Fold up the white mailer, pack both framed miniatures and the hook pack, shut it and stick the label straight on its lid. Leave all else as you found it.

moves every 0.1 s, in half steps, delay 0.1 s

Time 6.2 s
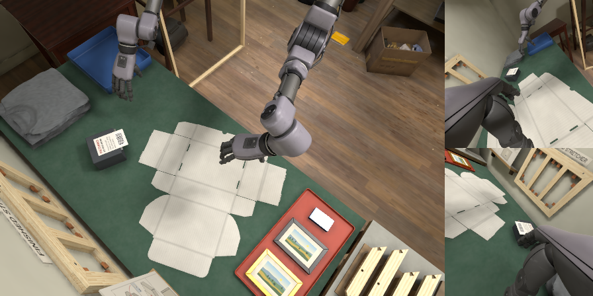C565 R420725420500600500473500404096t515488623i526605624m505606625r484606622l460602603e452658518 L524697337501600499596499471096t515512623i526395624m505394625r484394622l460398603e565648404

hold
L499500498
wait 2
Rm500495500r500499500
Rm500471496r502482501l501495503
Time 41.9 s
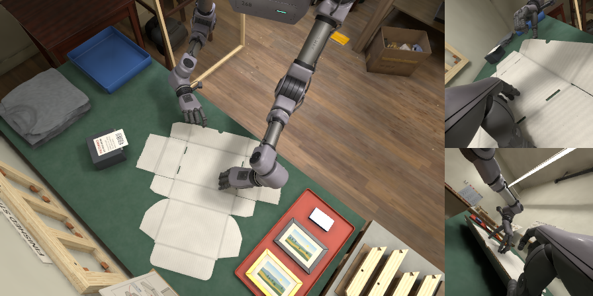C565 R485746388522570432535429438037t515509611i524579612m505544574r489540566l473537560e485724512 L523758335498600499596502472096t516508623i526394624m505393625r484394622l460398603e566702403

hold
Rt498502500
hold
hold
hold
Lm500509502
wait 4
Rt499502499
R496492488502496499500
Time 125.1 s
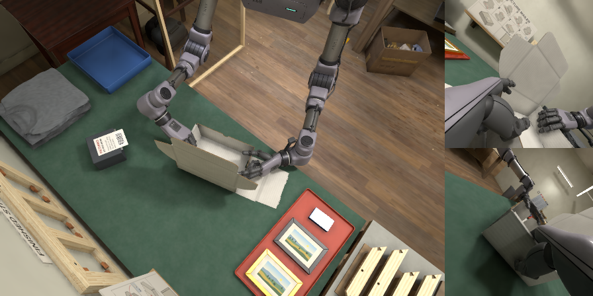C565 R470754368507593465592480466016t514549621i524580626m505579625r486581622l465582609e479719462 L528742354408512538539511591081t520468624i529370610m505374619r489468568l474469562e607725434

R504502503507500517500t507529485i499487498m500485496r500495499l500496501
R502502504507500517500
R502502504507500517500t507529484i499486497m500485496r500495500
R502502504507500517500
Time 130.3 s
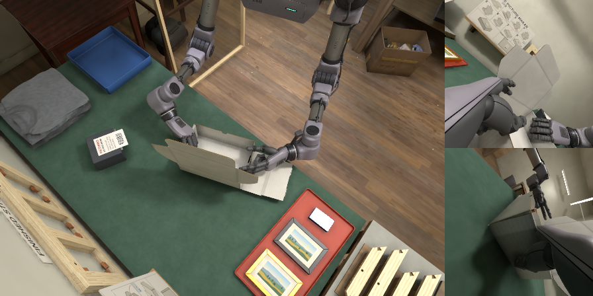C565 R470756367495581442592481466011t514551623i524580625m505573625r487576622l464586610e484724473 L532731355408511537539510592073t515461624i529370610m505376622r489468567l474469562e612726437

R502524504498506510500t501503499
R504518503497508511500l500501500
R502512504497508511500
R499506503498508510500l500501500
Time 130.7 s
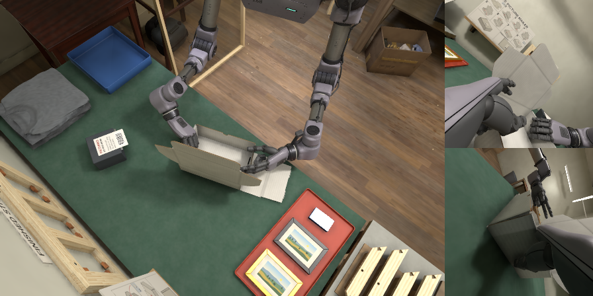C565 R471755367490581442591484462011t514551623i524580625m505574625r487576622l463587610e486725473 L532731355408511537539510592073t515461624i529370610m505376622r489468567l474469562e612726437

R501502502498508510500 L501502502
R501502502r500499500
Rt501502499
hold
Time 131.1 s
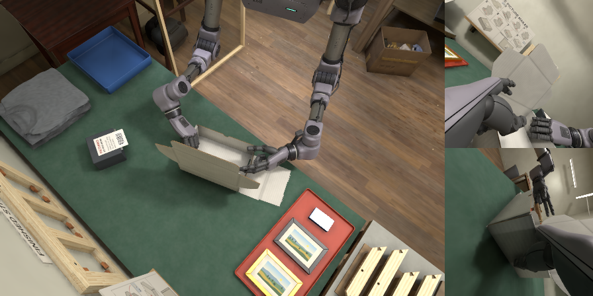C565 R471755367485581443590488459011t515551623i524580625m505574626r487577622l463588609e490725474 L532731355408511537539510592073t515461624i529370610m505376622r489468567l474469562e612726437

Rt500502499
R500504500m500498499
Rt500501500m500499500
Rt500499500m500501500r500501500
Ri500501500l500501500
Rt500499500i500502500m500501500r500502500
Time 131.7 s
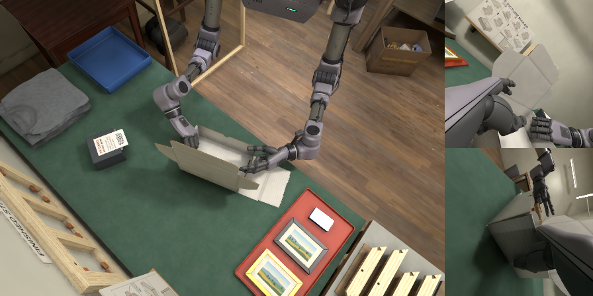C565 R470755367484580443590488459013t515550623i524580625m505575626r487577622l463588609e490725474 L532731355408511537539510592073t515461624i529370610m505376622r489468567l474469562e612726437

Rt500498500i500502500m500502500r500502500l500502499
Rt500496500i500504500m500504500r500504500l499503499
Rt500490500i501506500m500506500r499506500l499507498
Rt500483501i501509501m500508500r499509500l498509496
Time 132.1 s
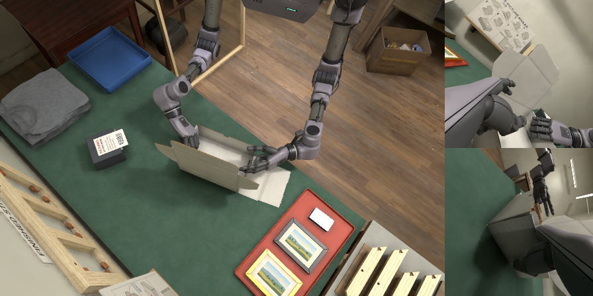C565 R470755367484580442590488458022t515545623i524585625m505579626r486581622l463591608e490725474 L532731355408511537539510592073t515461624i529370610m505376622r489468567l474469562e612726437

Rt500478501i501510501m500509500r499510500l498509496
Rt500476501i501510500m500510500r499510500l498509496
Rt500477500i501507500m500511499r499510500
Rt500481500i501507500m500511500r499510500l499504498
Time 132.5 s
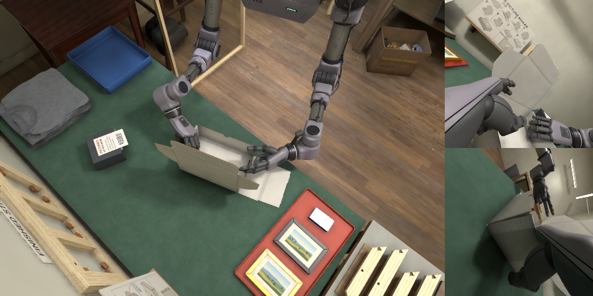C565 R470755367484580442590488458062t515518625i525598626m505591626r485594622l461600604e490725474 L532731355408511537539510592073t515461624i529370610m505376622r489468567l474469562e612726437

Rt500485500i501506500m500511500r499509500
Rt500488500i501505499m500511500r499508500
Rt500488500
Rt500489500
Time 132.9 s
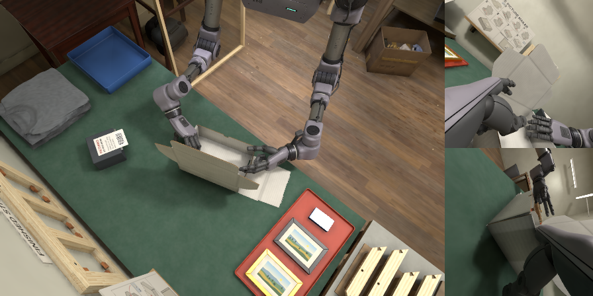C565 R470755367484580442590488458090t515500625i526605625m505605625r484605622l460602603e490725474 L532731355408511537539510592073t515461624i529370610m505376622r489468567l474469562e612726437

Rt500489499
Rt500492498
Rt500496499
hold
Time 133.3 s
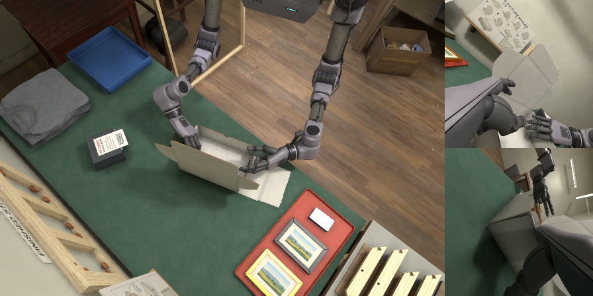C565 R470755367484580442590488458096t515488623i526605624m505606625r484606622l460602603e490725474 L532731355408511537539510592073t515461624i529370610m505376622r489468567l474469562e612726437

hold
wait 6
Lt500541501i496532515m500552497r499494500l499494497
Lt501541502i497525514m500579465
Lt500542497i498518509m500565453
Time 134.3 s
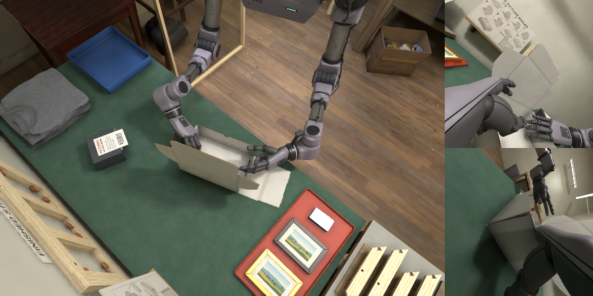C565 R470755367484580442590488458096t515488623i526605624m505606625r484606622l460602603e490725474 L532731355408511537539510592070t515470626i528378616m505391625r489466567l474467561e612726437

Li500504502r500497499
Li500500501
Lm500501494
Lm500500495
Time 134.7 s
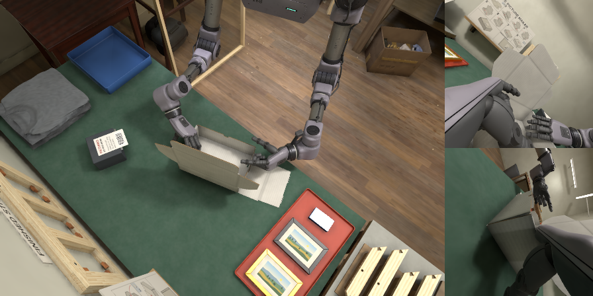C565 R470755367484580442590488458096t515488623i526605624m505606625r484606622l460602603e490725474 L532731355408511537539510592071t515511623i526395625m505456578r489460566l473463559e612726437

Lm500500497
hold
hold
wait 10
R503498501507500501500 L539486484496502497500t500496501i500501500
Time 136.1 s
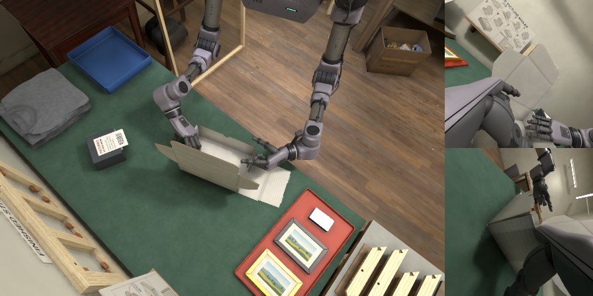C565 R470755367484580442590488458096t515488623i526605624m505606625r484606622l460602603e490725474 L532731355408511537539510592070t515512623i526397625m505456575r489460566l473463559e612726437

R507494501513498500500 L573478468491506496500t500490502i499504501
R512492496517498498500 L578488459476514488500t500488501i499507500
R511494494519498497500 L556506461464522483500t500488499i499507499
R504496498520498496500 L535518468457528480500t500489493i499506498
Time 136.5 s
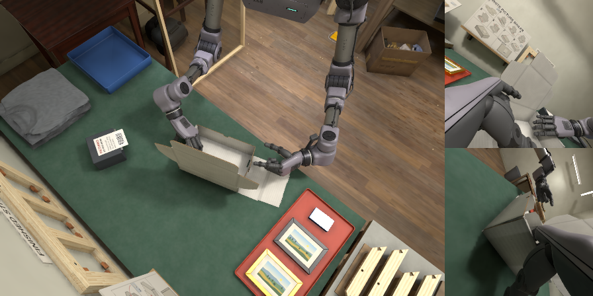C565 R472754367486586452591492458096t515488623i526605624m505606625r484606622l460602603e491724469 L546730349413524543548520586053t515499624i525406626m505456575r489460566l473463559e623721426

R506498499520498496500 L529526473455528479500t500489489i499506497
R511500499521498498500 L525528475454528477500t500495493i499508493
R511500499521498498500 L524530478454528477500t500496493
R509498495520498496500 L522528477454528477500i500504493
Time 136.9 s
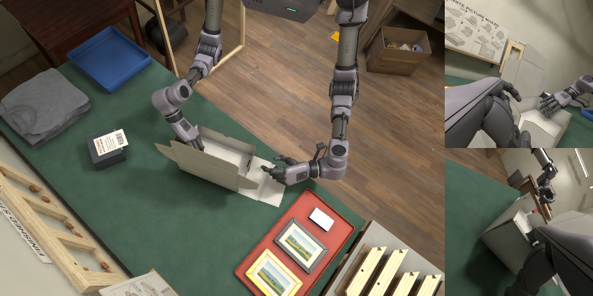C565 R474754368488593465591496459096t515488623i526605624m505606625r484606622l460602603e492722462 L552736344428552546567535565037t515489614i524416620m505456575r489460566l473463559e622716414

R507498496520498496500 L522530477454528477500t500498497i500504493
R510500497520498496500 L523530479454526477500t500498500i500502500
R510500497520498496500 L524530481454528477500t501492499i500507500m500500498r500500498l500500499
R510500497520498496500 L522530482455528479500t500499500i500500499m500501500r500501500l500500501
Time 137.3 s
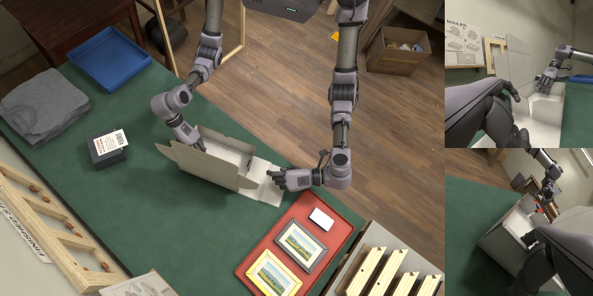C565 R476754367491597477591499460096t515488623i526605624m505606625r484606622l460602603e492720456 L557743339445574539582540541033t515486612i524420616m505456574r489460566l473463559e619713408

R508500498521498498500 L521530480455526479500t500497499i500504497m500500499r500500499l500500499
R510500497520498496500 L522530482454526477500t500494499i499507497m500500497r500500497l500500498
R510502497520498496500 L523532483456528476500t500492498i499509497m500500497
R508502498520498496500 L522532482454528477500t500505500i501495499m500500502r500500502l500500501
